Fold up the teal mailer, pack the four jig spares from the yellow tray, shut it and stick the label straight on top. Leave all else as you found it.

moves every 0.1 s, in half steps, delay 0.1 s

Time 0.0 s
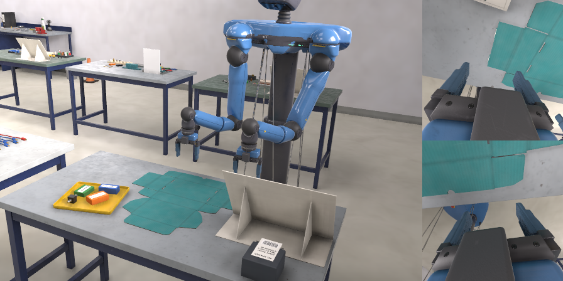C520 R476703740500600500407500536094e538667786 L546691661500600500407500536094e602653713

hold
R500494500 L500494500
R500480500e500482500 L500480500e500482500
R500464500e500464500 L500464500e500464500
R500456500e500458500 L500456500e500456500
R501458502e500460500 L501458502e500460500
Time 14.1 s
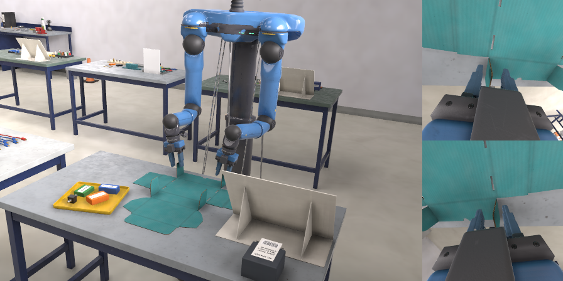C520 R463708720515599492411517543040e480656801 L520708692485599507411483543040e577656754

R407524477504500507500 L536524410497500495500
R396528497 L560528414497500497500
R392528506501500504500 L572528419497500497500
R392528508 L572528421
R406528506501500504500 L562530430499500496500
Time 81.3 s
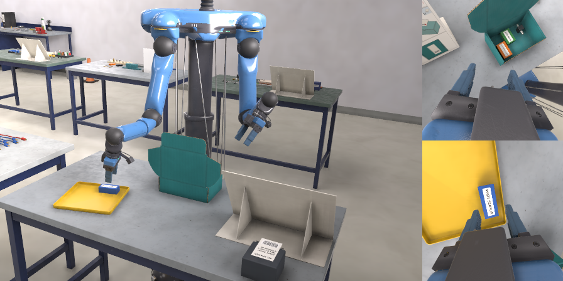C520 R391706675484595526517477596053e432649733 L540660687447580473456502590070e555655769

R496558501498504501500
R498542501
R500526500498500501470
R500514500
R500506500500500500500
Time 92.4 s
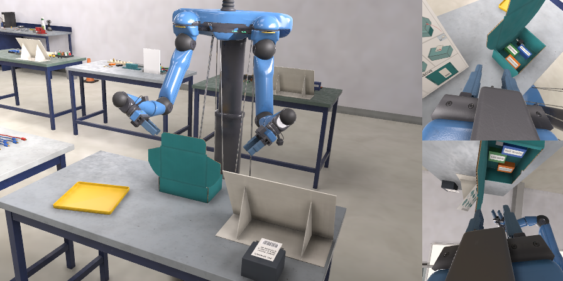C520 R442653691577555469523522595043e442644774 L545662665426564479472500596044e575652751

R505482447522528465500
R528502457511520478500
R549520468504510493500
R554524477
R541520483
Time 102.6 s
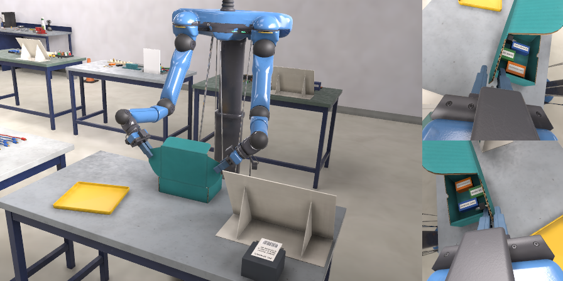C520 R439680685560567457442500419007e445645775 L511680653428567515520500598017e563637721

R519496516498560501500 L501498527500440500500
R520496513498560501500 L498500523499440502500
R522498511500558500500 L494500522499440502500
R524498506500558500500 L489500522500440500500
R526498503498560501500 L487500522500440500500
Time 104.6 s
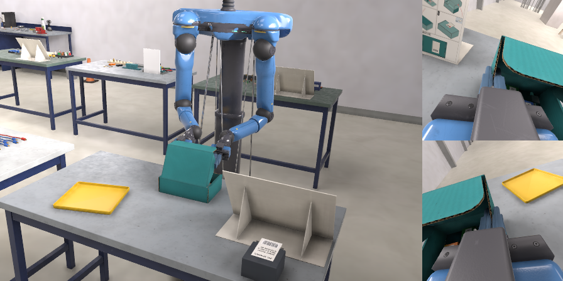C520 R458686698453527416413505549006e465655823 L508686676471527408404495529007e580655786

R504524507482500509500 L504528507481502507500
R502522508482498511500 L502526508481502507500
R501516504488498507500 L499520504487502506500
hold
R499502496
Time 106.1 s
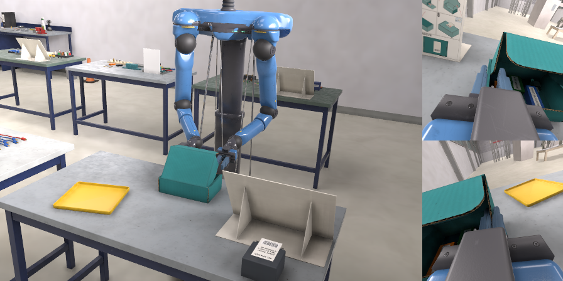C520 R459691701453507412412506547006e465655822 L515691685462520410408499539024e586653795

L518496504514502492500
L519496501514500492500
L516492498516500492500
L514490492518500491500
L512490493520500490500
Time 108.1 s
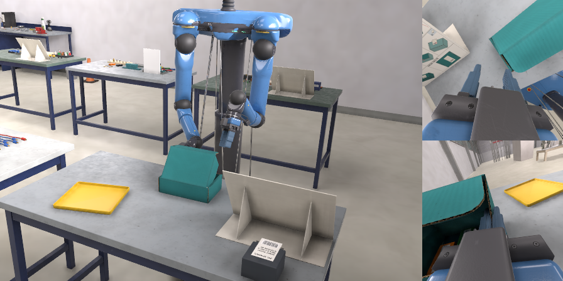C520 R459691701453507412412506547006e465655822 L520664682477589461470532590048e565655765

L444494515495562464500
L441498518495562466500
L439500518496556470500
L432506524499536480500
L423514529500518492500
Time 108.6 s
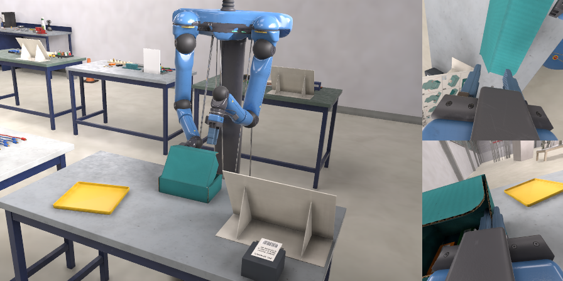C520 R459691701453507412412506547006e465655822 L504663687486594468532535588048e555653757

L419518532499506498500
L425522530500502500500
L450532513
L476544496502500501500
L491544488506500498500
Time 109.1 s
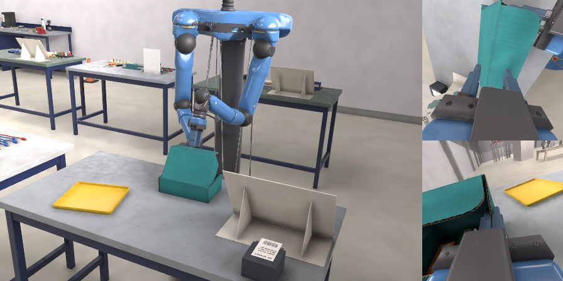C520 R459691701453507412412506547006e465655822 L485671693487594469538534586048e548651757

R499502498500500500518 L496536486508500498500
R499502498501496502500 L498522492506500498500
R499500502503494503500 L501510496
R506496521509492502500
R511494543516492500500
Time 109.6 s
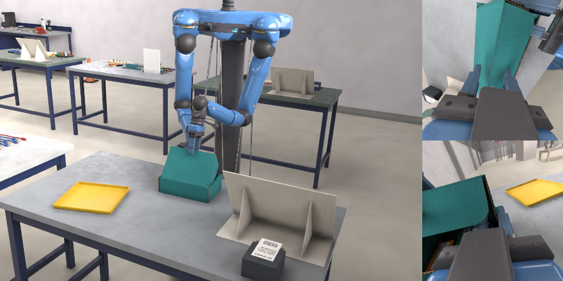C520 R459692701455507411411505545024e464655824 L484677691488596473538529588049e547651756

R507494550524492496500
R495494545529494492500
R480494534532498489500
R471492522534500487500
R465490518535500484500 L499502498
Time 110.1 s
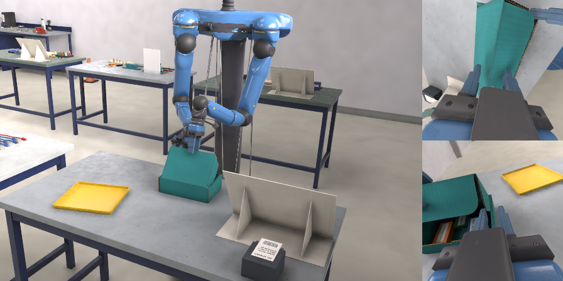C520 R457690713462534414409500540024e461652838 L485677691488596473538529588049e547651756

R462474514535500484500 L500512500
R461456508533500485500 L503522503502500499500
R458448505532498487510 L503528505502500499504
R444446507528494495500 L503532505502500499500
R425448507520490505500 L502536506502500499508
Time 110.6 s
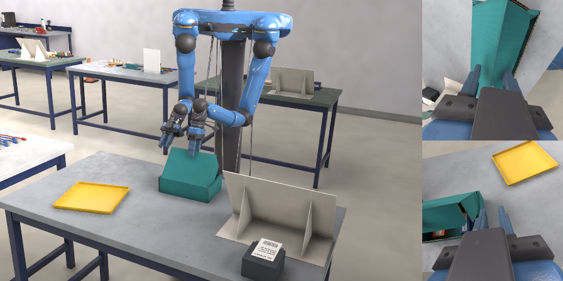C520 R445679716469563429408499539024e469652838 L485681692489596474538528588049e548651757

R408456506507486519500 L501538504504500499500
R398464506496482530500 L501538504504500499506
R395468509492482533500 L501536504502500499500
R395468509492482533500 L503534505501500498500
R396468507490480534500 L503534505503500497500
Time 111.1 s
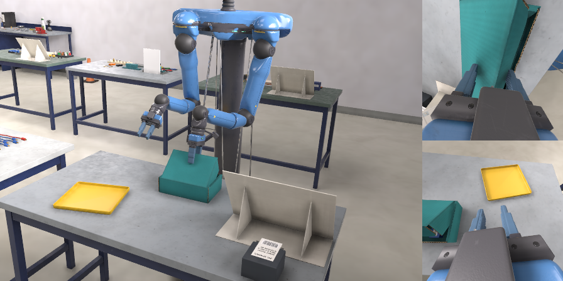C520 R422668718467559426406481526034e478654830 L486690693490597477538525589061e550652758

R396468507490480534500 L503534505505500497503
R396468507492482533500 L505528509508500498500
R396468507493482535500 L506524513509500495500
R398468506492480533500 L506520515509500495500
R397466509490480534500 L507518517511500495500
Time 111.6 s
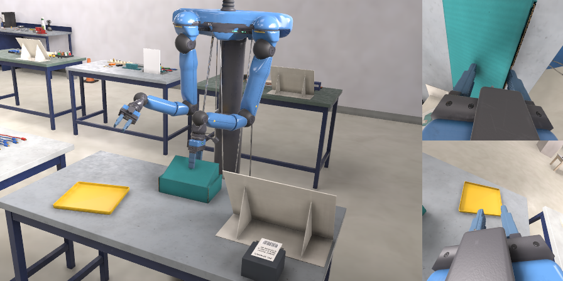C520 R390658721467539414414451510034e475656816 L487697696492598482539520590066e551652759

R399464510490482534500 L508520514516500492500
R402464512492482533500 L505520509520500490500
R402466512492480533500 L503520505519500493500
R402466512492480533500 L501518504513500494500
R402466512492482533500 L501516502511500495500
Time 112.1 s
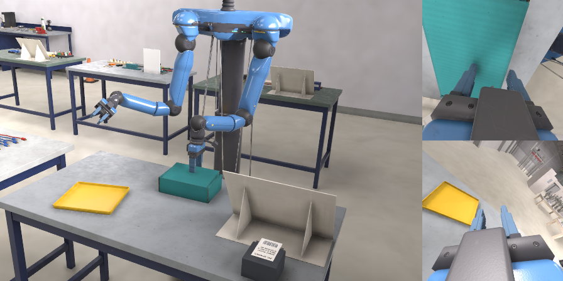C520 R362649723475522406432426501034e452655805 L488702698498600496539504592065e548651755

R401468510492482533500 L501514502509500495500
R401468510492480531500 L501510502505500497500
R412470511491482529500
R450482507496492518500
hold
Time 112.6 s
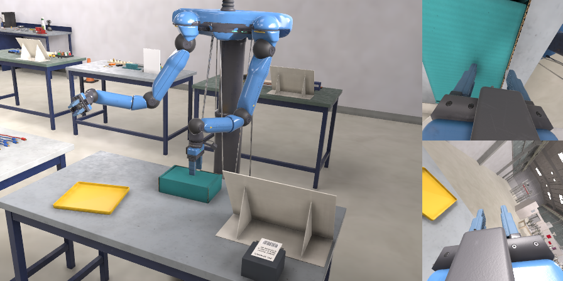C520 R336640726488508401456410498034e422643801 L488704699501600501539499592065e545650753

R502500499500500500500
hold
hold
hold
hold
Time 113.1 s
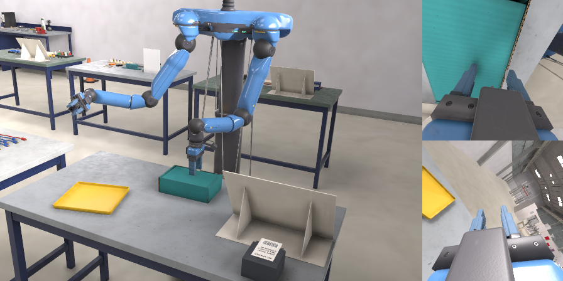C520 R336640726488508401457410498034e420642801 L488704699501600501540499592065e545650753

hold
R500500500
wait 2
L500464500
L495428497501500502462
L481414482501498504500
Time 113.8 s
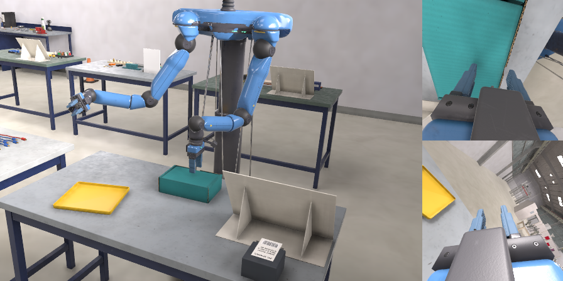C520 R335640726488508401457410498034e420642801 L488699699501600501540499592064e545650753

L465416470502494506500
L454416458502490508500
L448418454502490508500
L446418454501490510500
L447418456500490515500
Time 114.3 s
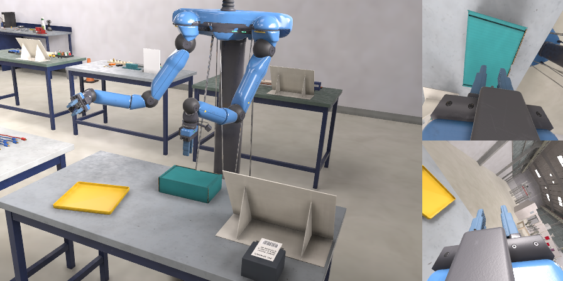C520 R335640726488508401457410498034e420642801 L477676689494600502533500594027e536642742

L449418456498490515500
L449418456499490513500
L449418456501490510500
L449418456502490508500
L446418454506492507500
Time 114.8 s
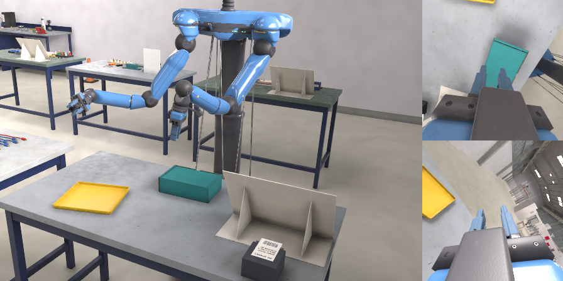C520 R336640726488508401457410498034e420642801 L464655677483599501524503597027e525629730

L449424458507492504500
L471452475
L492484494
hold
hold
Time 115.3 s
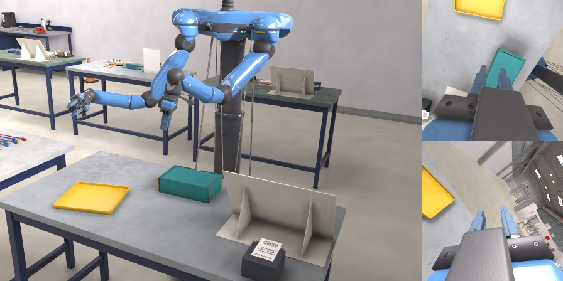C520 R335640726488508401457410498034e420642801 L454640669480598504519500598027e517613720

hold
hold
L500502500
hold
hold
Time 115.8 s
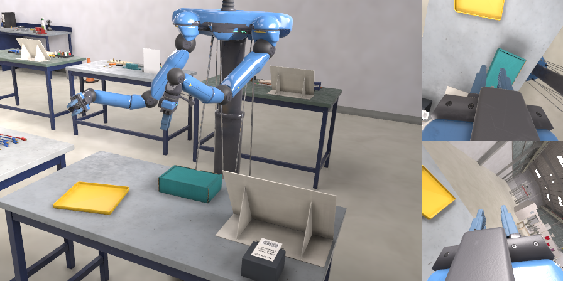C520 R335640726488508401457410498034e420642801 L454640669480598504519500598027e517613720

hold
hold
B501500504
B502499511
B504497519
B506496527
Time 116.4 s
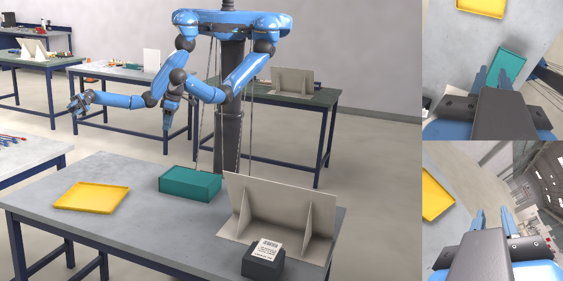C520 R337640721491508401457410497034e420642799 L457640667480598503516500599027e518613720

B508496534
B509495541
B510494548
B511493555
B513493560
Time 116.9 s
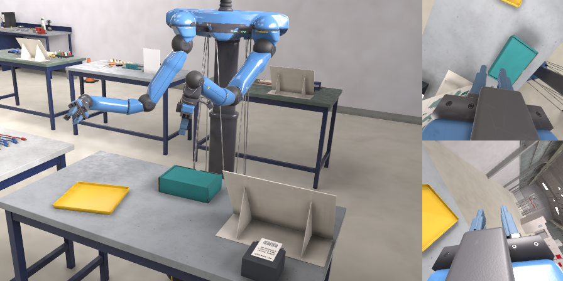C520 R349640689506508401458410490034e419642780 L476640654480598500501500600027e527613716

B514492565
B515492569
B516491573
B517491576
B518491579
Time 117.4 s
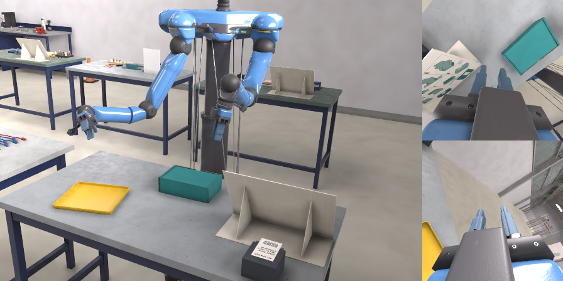C520 R382640640532508406462410479034e425642748 L513640640480598495474500597027e546613713

B518491580
B517491580
B517491580
B518491579
B517491577
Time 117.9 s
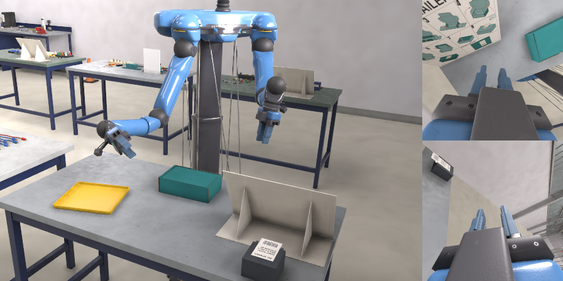C520 R435640595560508420470410469034e442642711 L560640636483598489446500584027e568613716

B516491576
B516491572
B515492568
B513493563
B512493558
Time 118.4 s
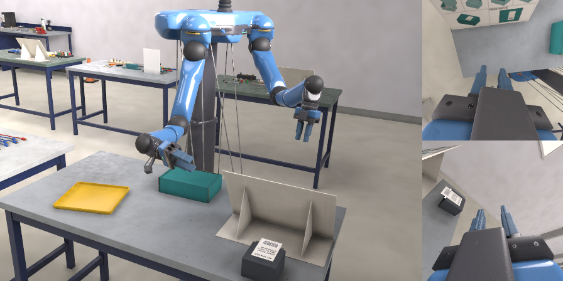C520 R492640571580508440480410462034e468642684 L601640645487598485424500566027e587613724

B512493552
B510494545
B508495540
B507496532
B505497524
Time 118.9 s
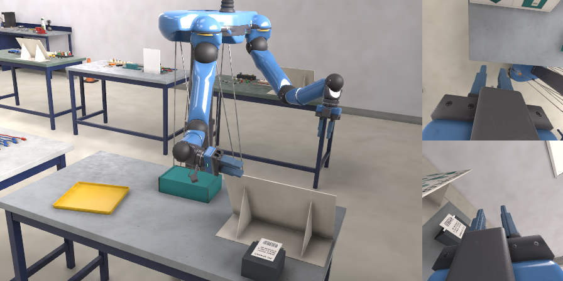C520 R532640565589508456487410459034e488642671 L626640657490598482414500551027e598613733

B503498516
B502499509
hold
hold
hold
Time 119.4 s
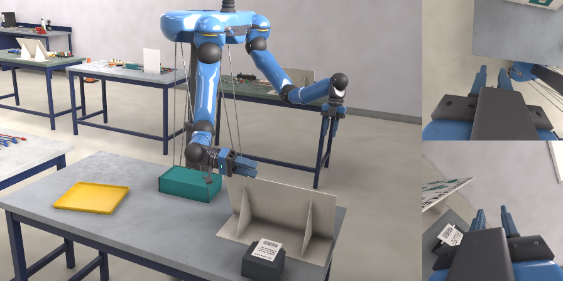C520 R542640564591508459489410458034e495642668 L631640661490598482412500547027e601613736

hold
hold
hold
R500502500 L500502500
R500510500e500512500 L500512500e500512500
R498524501e500526500 L498524501e500526500
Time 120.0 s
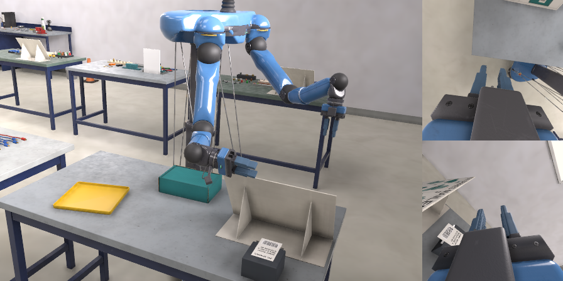C520 R542640564591508459489410458034e495642668 L631640661490598482412500547027e600613736

R500536500e500538500 L498536501e500538500
R500544500e500542500 L500544500e500542500
R500550500e501542502 L502550499e499546502
R500548500e501542502 L502548499e501544502
R501542502e500542500 L501542502e500542500
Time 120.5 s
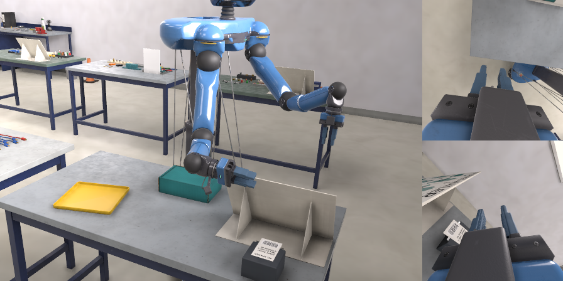C520 R541650564591508459489410458034e495652668 L631650661490598482412500547027e600623736

R501538502e500540500 L499538502e500542500
R500538500e500540500 L498538501e500540500
R500538500e500540500 L500538500e500540500
R500542500e500540500 L500540500e500540500
R498540501e500540500 L500540500e500540500
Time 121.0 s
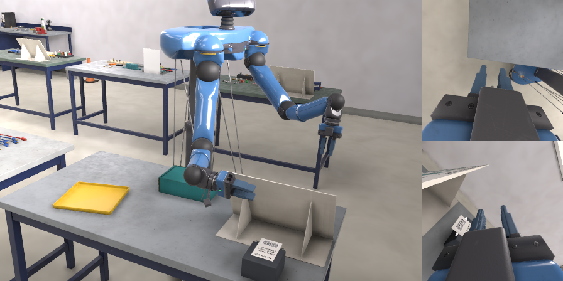C520 R541663564591508459489410458034e495663668 L631663661490598482412500547027e600635736

R498538501e500540500 L500540500e500540500
R501536502e500540500 L501536502e500540500
R501538502e500540500 L501536502e500540500
R500536500e500540500 L500536500e500538500
R500528500e499540498 L500528500e501536498
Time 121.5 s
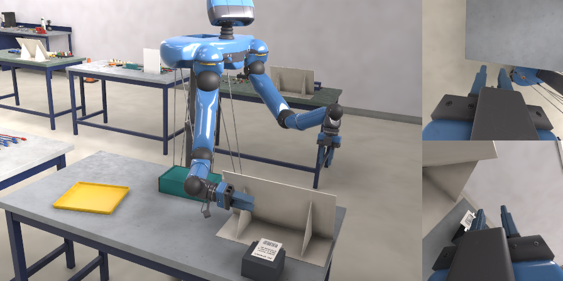C520 R541674565591508459489410458034e495675668 L631674661490598482412500547027e600646736

R500516500e500528500 L498516501e501524498
hold
hold
hold
hold
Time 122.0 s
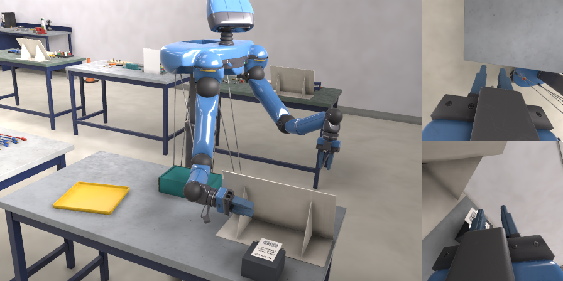C520 R542678564591508459489410458034e495680668 L631678660490598482412500547027e600651736

hold
R507540496
R515578494
R519586493
R519578493
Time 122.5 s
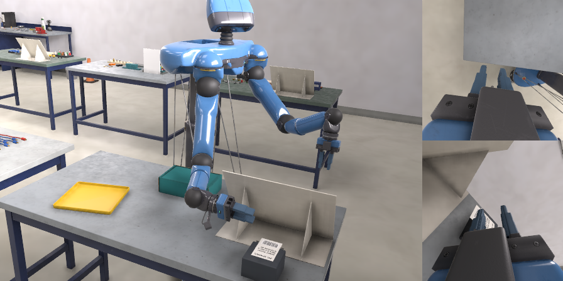C520 R543687564591508459489410458034e496680667 L631678661490598482412500547027e600652736

R519564493
R519550493
R511528495
hold
hold
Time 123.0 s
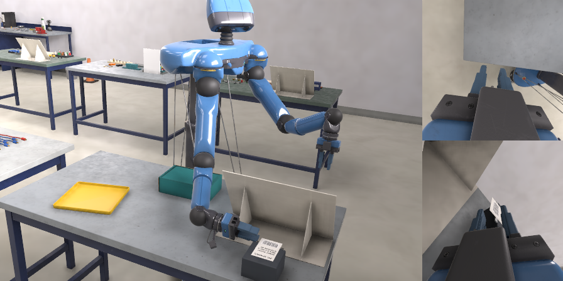C520 R548703562591507459489410458034e497677662 L631678661490598482412500547027e600652736

hold
hold
R515500494
R529500486
R535500482
R531498484500500500466
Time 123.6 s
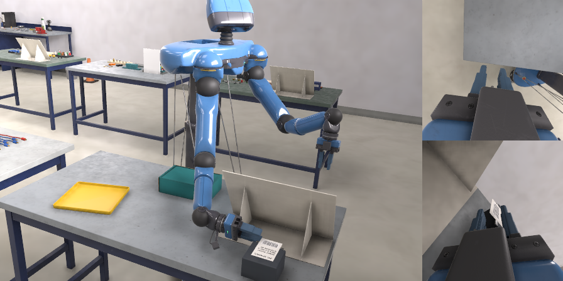C520 R551703560591508460489410458034e499675661 L631678661490598482412500547027e600652736

R518496491
R505494497
hold
R499498502
hold
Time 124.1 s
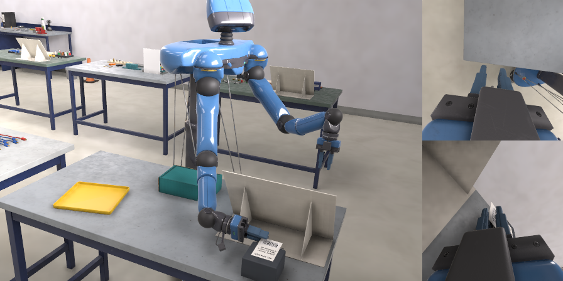C520 R556702558591508459489410458016e500673658 L631678661490598482412500547027e600652736

hold
hold
hold
R499496502506498500500
R498482501508498500500
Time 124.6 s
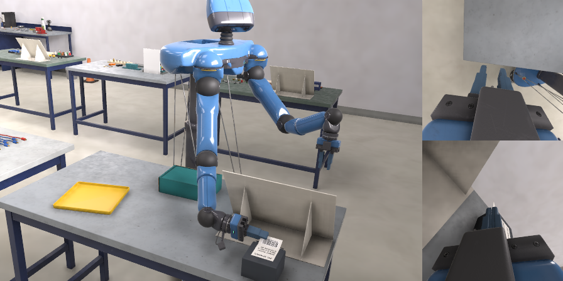C520 R555701557591507459488409459000e500673658 L631678661490598482412500547027e600652736

R498466499508500498500
R498456501506500498500 L501498502
R497448503
R493444504501500498500
R482444511
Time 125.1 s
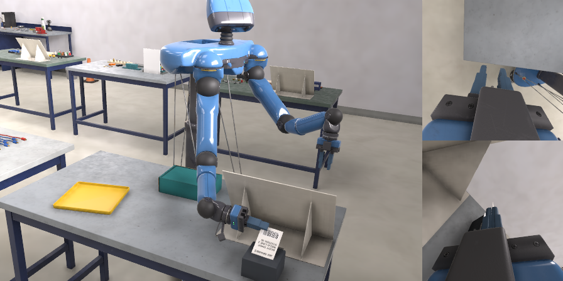C520 R555690558591508460488412455000e500675660 L631678661490598482412500547027e601651736

R470446518
R457448526
R452452529
R468470519
R489490505
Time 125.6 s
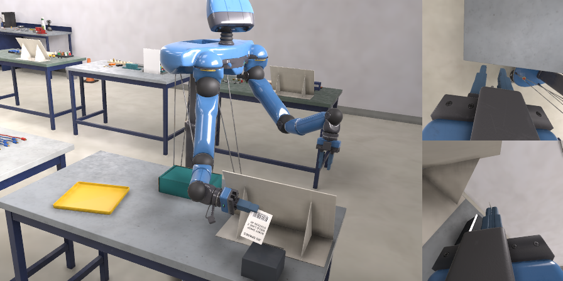C520 R545676563591508459487412454000e496679666 L631678661490598482412500547027e600651736

R500500500
hold
hold
hold
hold
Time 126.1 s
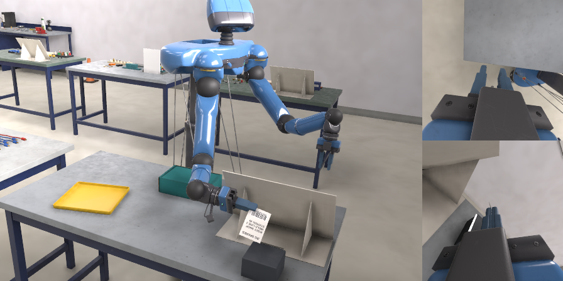C520 R544676563591508460487412454000e496679666 L631679660490598482412500547027e600651736

R501496502
hold
hold
hold
hold
B498500497
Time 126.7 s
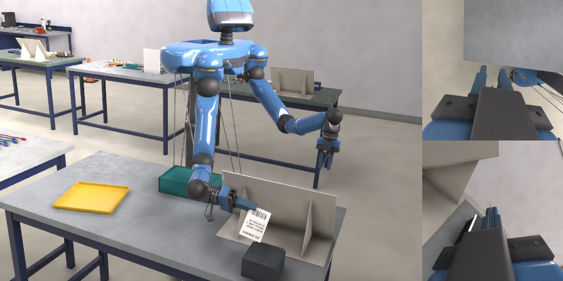C520 R544676563591507460487412454000e496679666 L631679661490598482412500547027e600651736

B490500488
B480501475
B470502463
B461503452
B453504442
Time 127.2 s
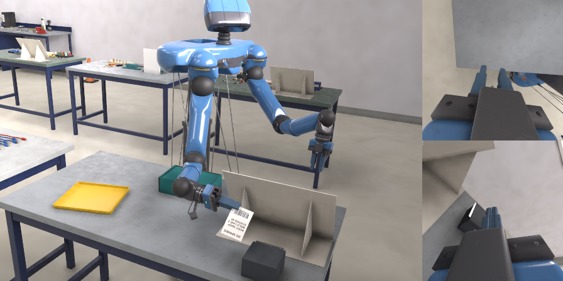C520 R524677566588508453484412455000e482679673 L618679657489598483415499553027e592651735

B448505435
B444506430
B442507428
B442507427
B444506429
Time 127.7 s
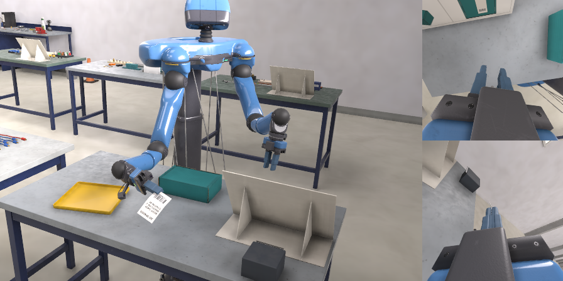C520 R450676593574508433473412461000e438679706 L563679657485598486432500573027e559651738

B448505434
B453504440
R503500497 B461504450
B469503461
B478501472
